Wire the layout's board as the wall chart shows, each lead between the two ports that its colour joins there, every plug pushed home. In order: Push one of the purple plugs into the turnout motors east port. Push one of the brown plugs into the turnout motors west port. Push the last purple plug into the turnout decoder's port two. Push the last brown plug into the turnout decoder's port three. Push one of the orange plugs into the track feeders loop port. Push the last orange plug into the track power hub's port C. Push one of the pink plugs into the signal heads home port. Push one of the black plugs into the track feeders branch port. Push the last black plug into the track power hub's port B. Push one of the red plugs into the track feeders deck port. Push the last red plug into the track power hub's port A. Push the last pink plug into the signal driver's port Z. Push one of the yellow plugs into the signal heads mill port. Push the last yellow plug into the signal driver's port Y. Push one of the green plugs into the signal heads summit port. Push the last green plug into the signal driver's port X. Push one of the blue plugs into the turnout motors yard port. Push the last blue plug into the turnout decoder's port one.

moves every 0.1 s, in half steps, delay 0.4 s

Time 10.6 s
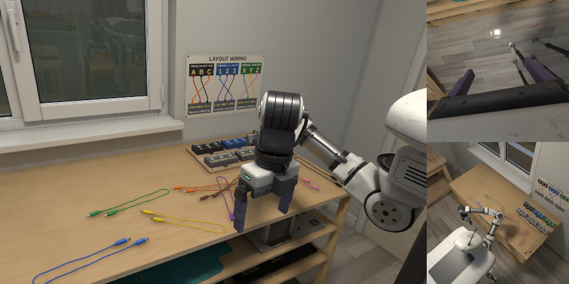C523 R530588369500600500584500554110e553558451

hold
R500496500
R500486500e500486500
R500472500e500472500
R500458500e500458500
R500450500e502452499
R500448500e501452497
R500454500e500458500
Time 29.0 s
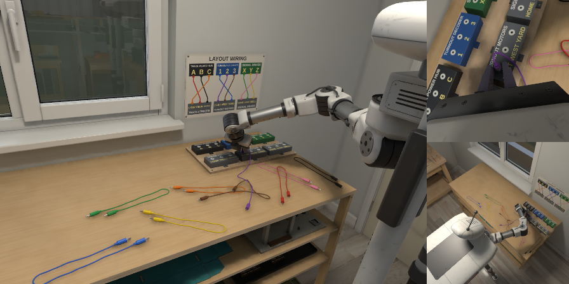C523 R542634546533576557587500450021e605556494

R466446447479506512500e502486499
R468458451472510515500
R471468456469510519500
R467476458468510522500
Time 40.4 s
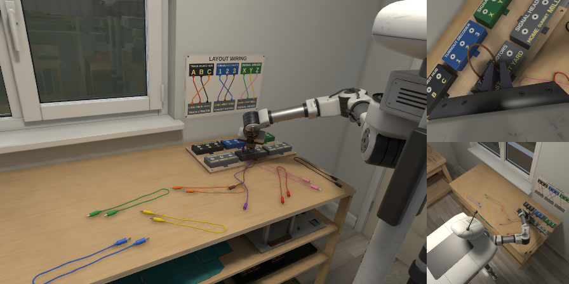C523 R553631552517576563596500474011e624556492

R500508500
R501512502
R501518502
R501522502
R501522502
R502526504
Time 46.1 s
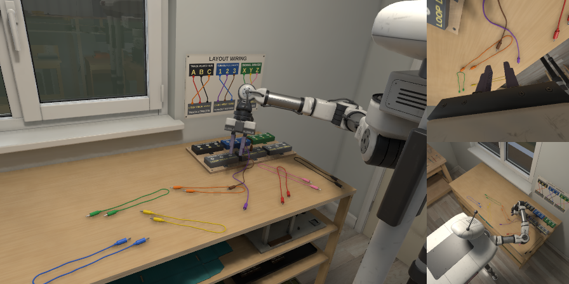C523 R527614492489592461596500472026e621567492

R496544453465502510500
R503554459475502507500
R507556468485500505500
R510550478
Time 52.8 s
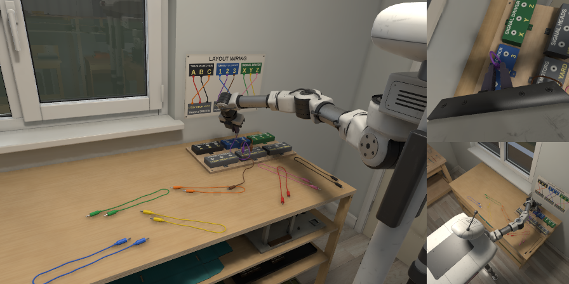C523 R536625580532577555587500450011e585560491

hold
hold
R502512499
R504520498502500499500
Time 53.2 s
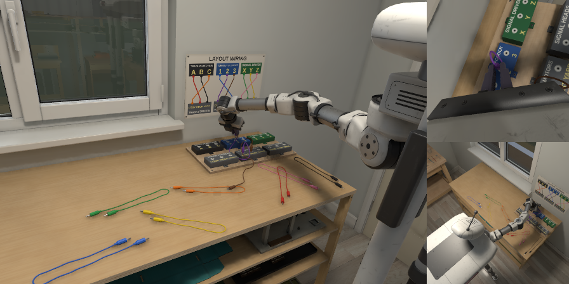C523 R536627580532576556587500450011e585561491

R504522500
R502514499501500497500
R500510500
R500508500
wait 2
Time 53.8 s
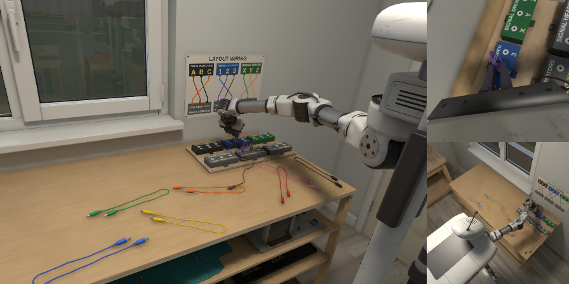C523 R537630580533576556587500450011e585563491

hold
R500508500
R500514500
R500520500
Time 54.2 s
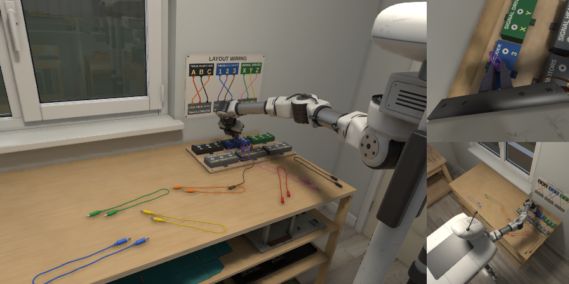C523 R536632580533575557587500450011e584564491

R503524501
R503524501
R503528501
R501528502
hold
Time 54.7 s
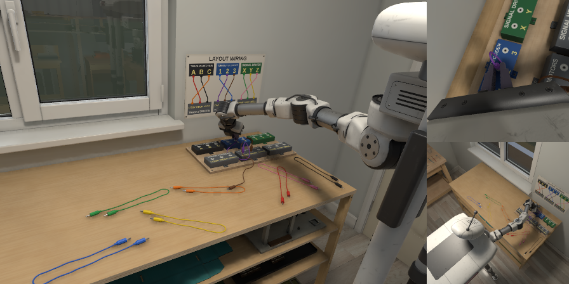C523 R536633580533575557587500450011e583565491

R500512500
R499504498
R501500497
R499498498
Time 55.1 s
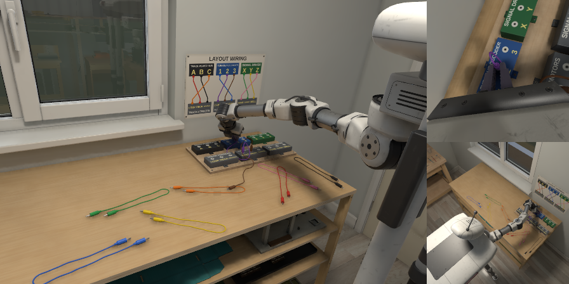C523 R537634580534575557587500450011e583566490

hold
hold
R499498498500500500510
R499500498
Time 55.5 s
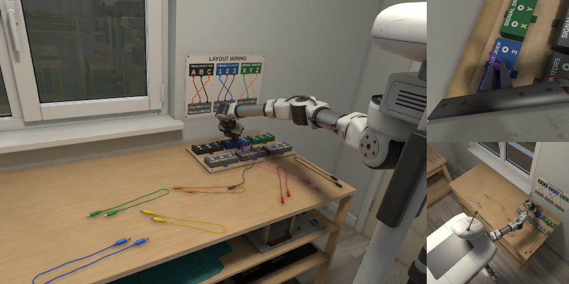C523 R537634580533575557587500450011e583565491

hold
R498498496
R497488493
R492474482
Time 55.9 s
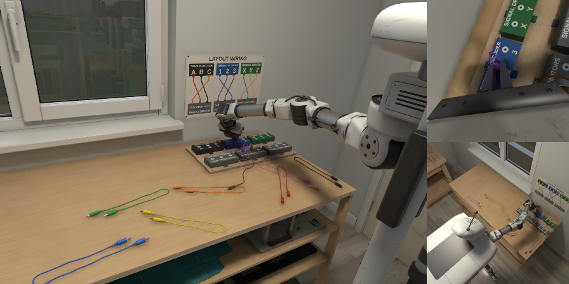C523 R537634580533575557587500450011e583565491

R480448463e519468507
R469428448498500501500e520460506
R464420437496502502500
R467426434491502504500
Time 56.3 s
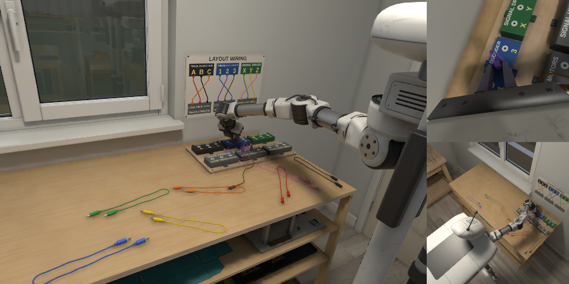C523 R536633579533575557587500450021e584564491

R474442439481504511500
R479458446471506518500
R484470448465508521500
R486478447464508521500
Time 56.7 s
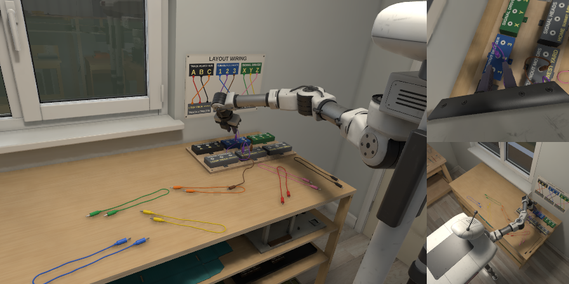C523 R530619568533576556586500450021e587557492

R488484446465510523500
R490490445465510523500
R493496443466508522500
R493502443467508524505
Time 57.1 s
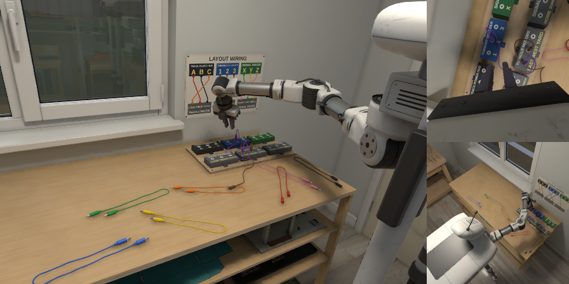C523 R526611556524589538584500446021e591551492

R496504444467508524500
R498508444465508525500
R499510445468508526500
R499512445468508526500
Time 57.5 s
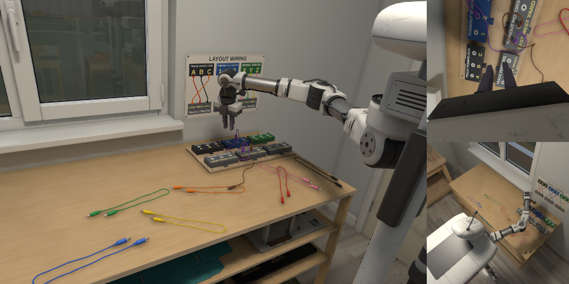C523 R524609545510598514581500441021e596552493

R499512445468508526500
R499514445468508526500
R500516447469508528500
R500520449469508528500
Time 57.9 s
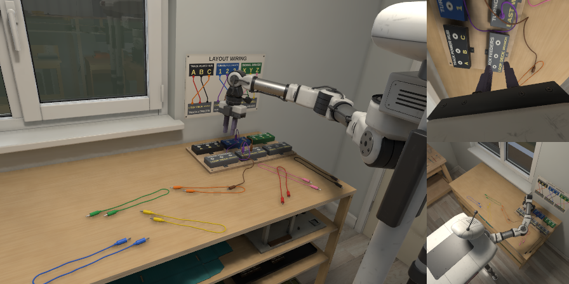C523 R523611534493599492577501437026e604558494

R499524452469508528500
R500528453472508529500
R502532457472508529500
R501536460472508529500
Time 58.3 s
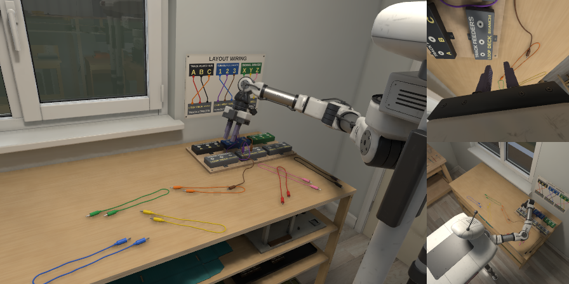C523 R523614523473592471573500432026e614568493

R502542462474506525500
R503550463480504523500
R503552470487504515500
R503548474
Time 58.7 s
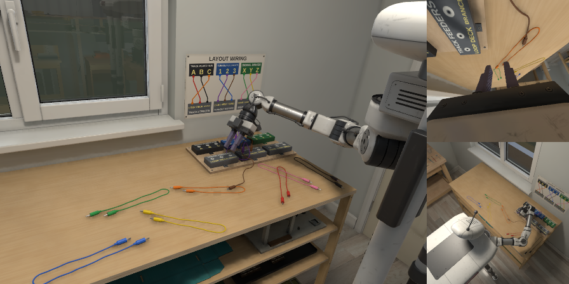C523 R523620513454577456569500428026e623583488

R501534484
R500522491
R501510497
hold
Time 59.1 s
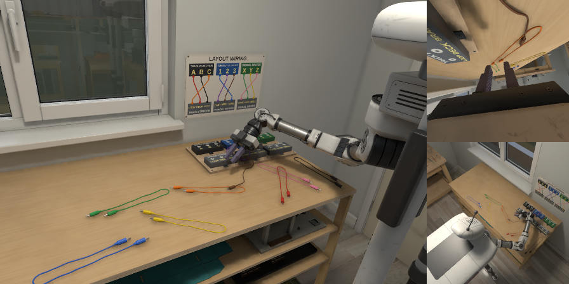C523 R523629506443564449567500426026e628597481

hold
hold
R500502476500500500491
R499506452500502500500
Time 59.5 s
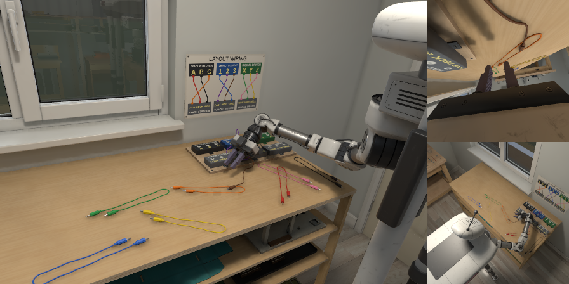C523 R524633505443564449567500425026e629600479

R500512429500504500500e529536467
R499518423500506500500
R497528424498506501500
R499536436498506501500
R500538458500504500500
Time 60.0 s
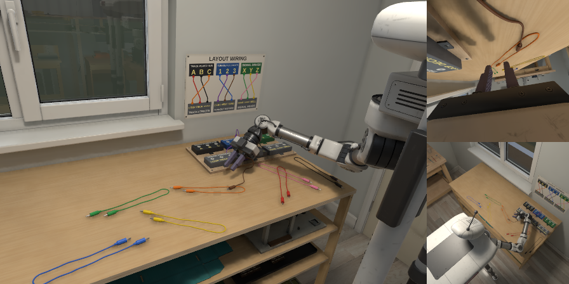C523 R524634500443564449566500425026e631602478

R500534476
R500526491
R500518496499500498540
R500510500500500500540
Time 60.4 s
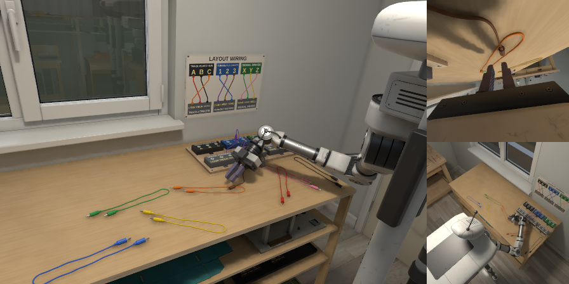C523 R523639485440564452563500422017e637611469

R500504500500500500540
R501500502500500500540
R500500500500500500530
hold
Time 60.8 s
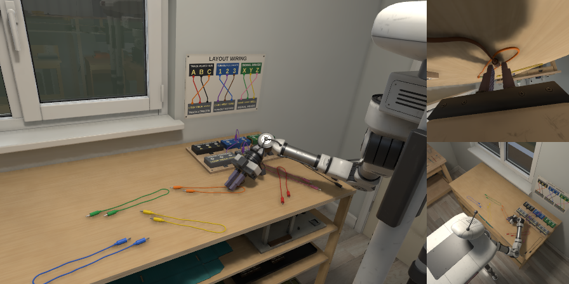C523 R523645482440564452562500422017e638613467

hold
hold
R500500500500500500490
R500500500500500500490
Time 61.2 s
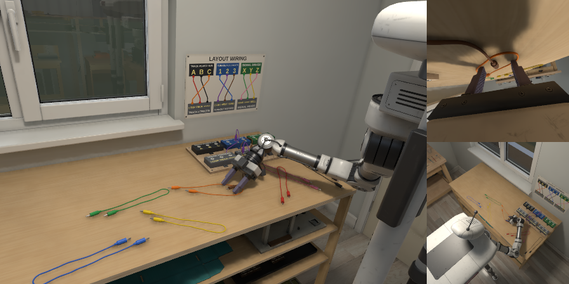C523 R523645482440564452562500422063e638613466

R500500500500500500490
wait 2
R500500500500500500490
R500500500500500500490
R500500500500500500480
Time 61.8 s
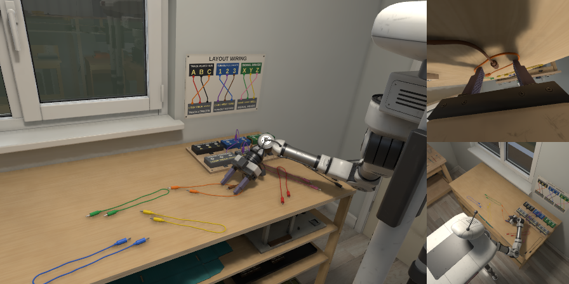C523 R523645482440564452562500422059e638613466

hold
hold
hold
hold
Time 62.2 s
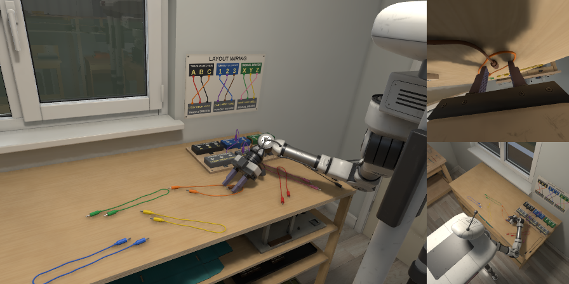C523 R523645482440564452562500422044e638613466

hold
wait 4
R500498500
R501494502
R507494506
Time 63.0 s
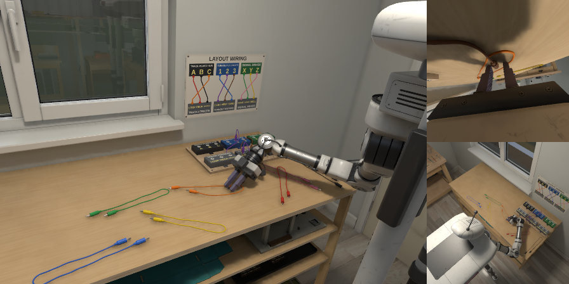C523 R523645482440564452562500422024e638613466

R514498511
R520500515
R520502515
R511504510
R504508505
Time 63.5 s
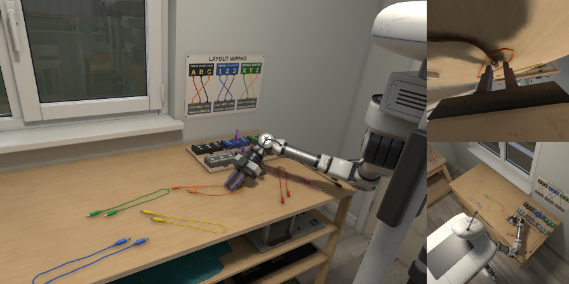C523 R524645482440564452562501422024e638613466

hold
R500506500
hold
hold
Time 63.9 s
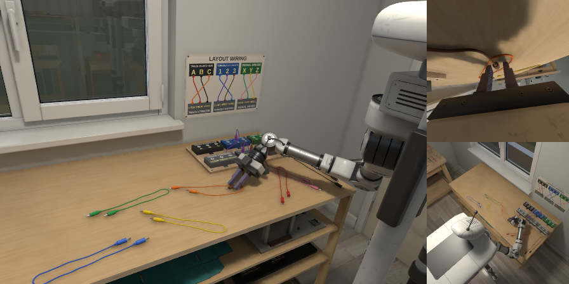C523 R527645485440564452562501422024e640613466

R496504502
R495502503499500498476
R495500503
hold
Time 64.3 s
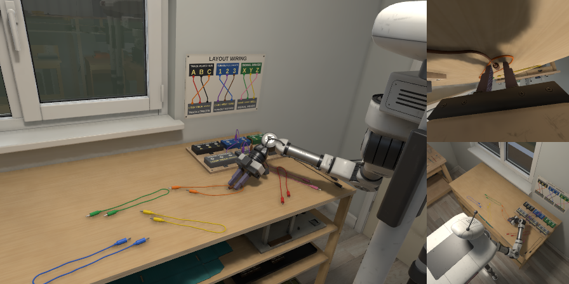C523 R527645485440564452563501422024e640613466

hold
hold
hold
hold
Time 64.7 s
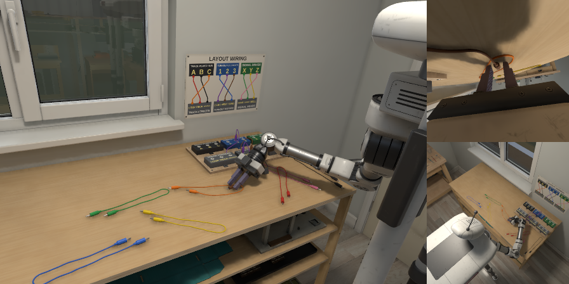C523 R527645485440564452563500422023e639613466

R502494499
R501482502501500497500
R501462513507496492500
R505446524513492485500
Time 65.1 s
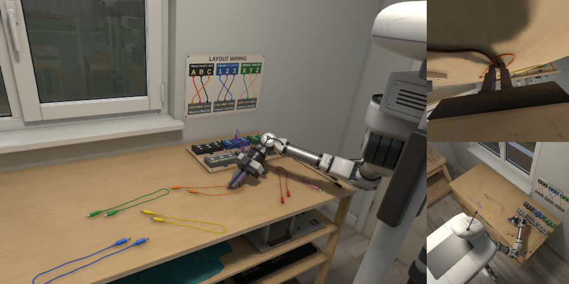C523 R526645485440564452563500422011e639612467

R509442538518488478500
R510444550523486474500
R512448563525484473500
R514450573527486472500
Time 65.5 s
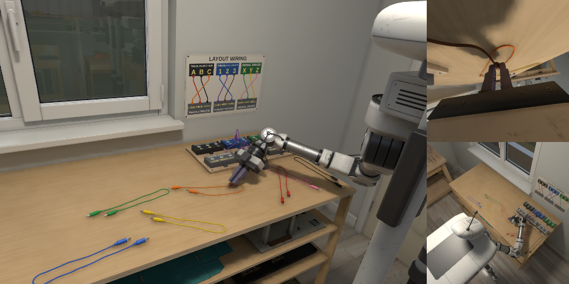C523 R527640487443568453564500423011e639610469

R515454584527486474500
R518456591530484475500
R520460599530484475500
R520464603531486477500
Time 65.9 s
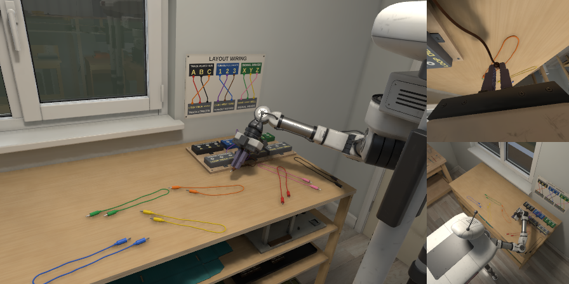C523 R529629498461583460571500430011e634593482

R520470608531486477500
R523474611531484477500
R523478611532484478500
R523482611535484479500
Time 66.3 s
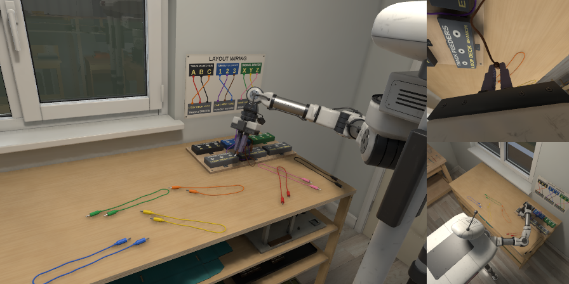C523 R533620517481595476578500438011e626575490

R521488611535486481500
R521494611535486481500
R521502605535484481500
R520506599536484483500
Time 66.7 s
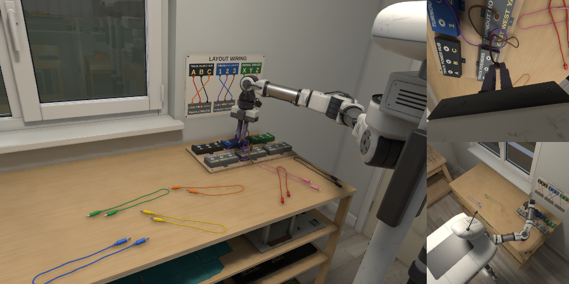C523 R538614540498600496585500447011e616562493

R519514593537484485500e483506501
R518520586537484485500
R516530576535484486500
R514534567536484487500
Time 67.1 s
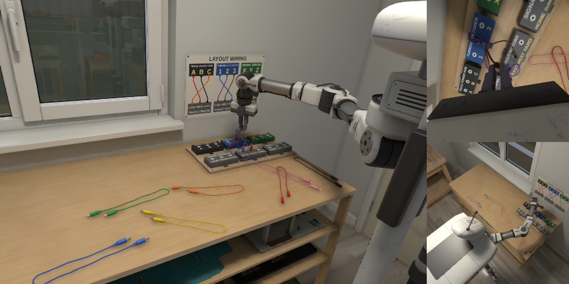C523 R542613561510597520590500456011e608555494

R511542552535486490500
R509546538532488492500
R504546522522492494500
R501540511512494497500
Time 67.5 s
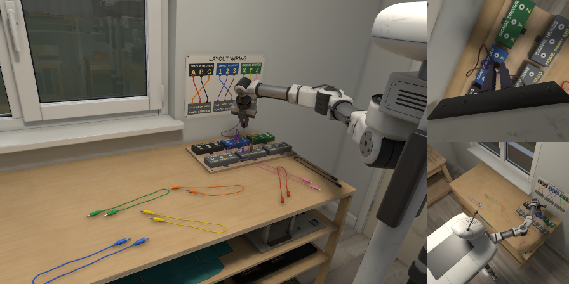C523 R545616578516588544594500466011e604557494

R500528504
R501516502
R500506500
hold
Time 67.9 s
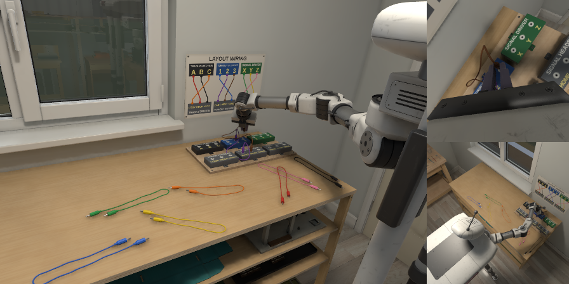C523 R547624586517577561596500473011e605561494

hold
hold
hold
R501512497
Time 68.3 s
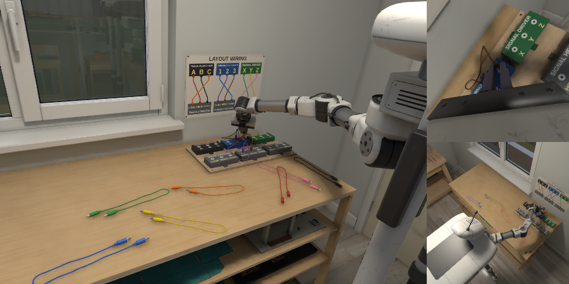C523 R547627586517576562597500474011e605563494

R500522496502500499500
R501522497
R499514498
R500510500
R500510500
hold
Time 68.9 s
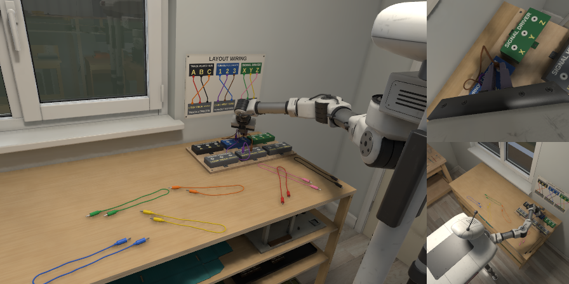C523 R547630585517576563597500474011e605564494

hold
hold
R501508502
R501514502
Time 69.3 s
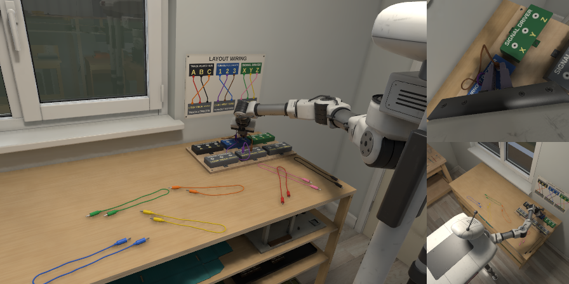C523 R547632585517576563597500474011e605565494

R501520502
R501524502
R501526502
R501530502
R503530501
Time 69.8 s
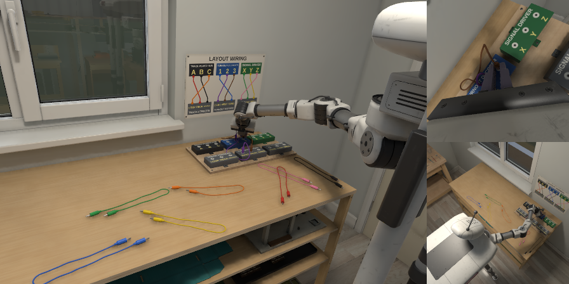C523 R547633585517576563597500474011e605565494

hold
R502520499
R501512497
R501508497
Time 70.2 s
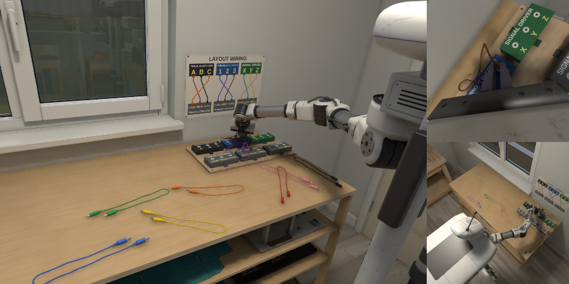C523 R547633586517574564597500474011e604566493

R501506497
hold
hold
R501502497
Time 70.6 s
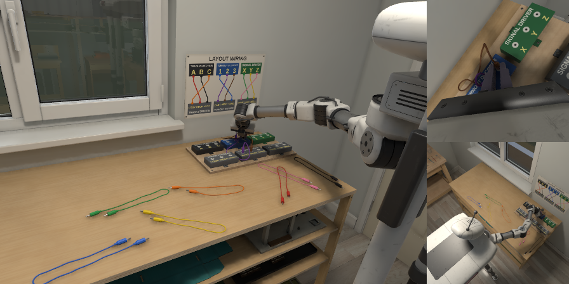C523 R547633586517575564597500474011e605566494

R501500497498500501510
R499500498498500501508
hold
hold
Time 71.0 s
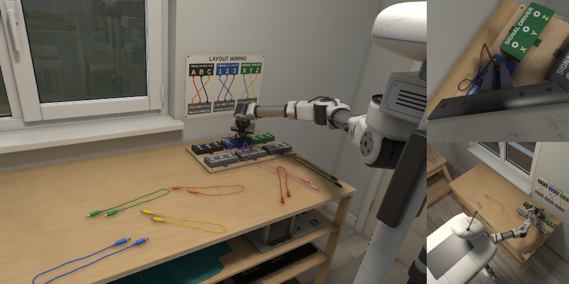C523 R547633586517575564597500474011e605566494

hold
hold
hold
R502498504
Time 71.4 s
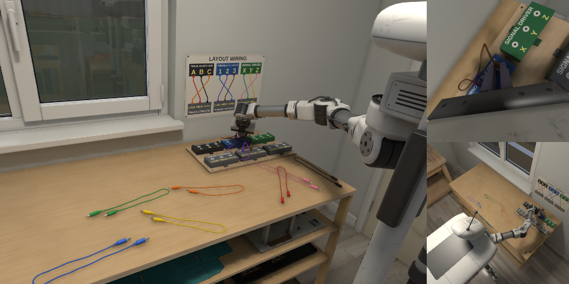C523 R547633585517576563597500474016e605566494

R503498505499500498481
hold
hold
hold
hold
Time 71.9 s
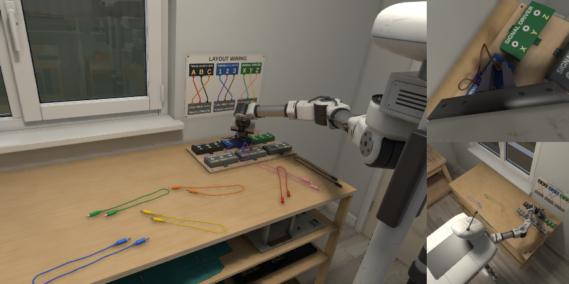C523 R547633585517576563597500474019e605566494

hold
R501502502
R502504504
R502510504
R502518504
R502524504
R502530504500500500500
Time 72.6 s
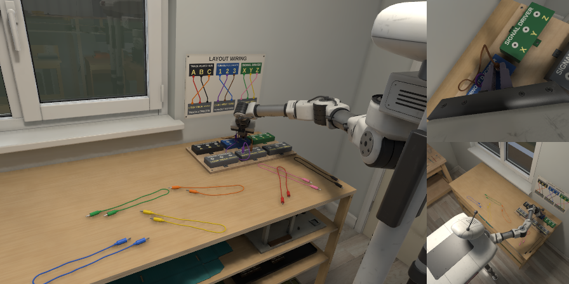C523 R547633586517576562597499474011e604566494

R502532504
hold
R501522502
R502512499
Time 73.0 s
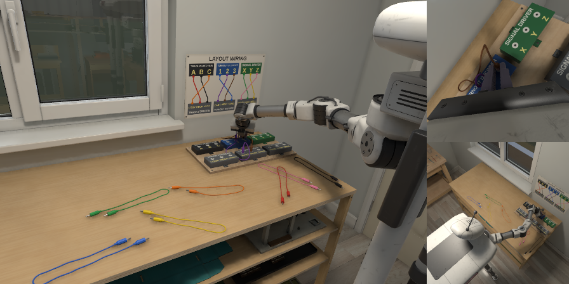C523 R547633586517575564597500474011e604566493

R502508499
hold
R500506500
hold
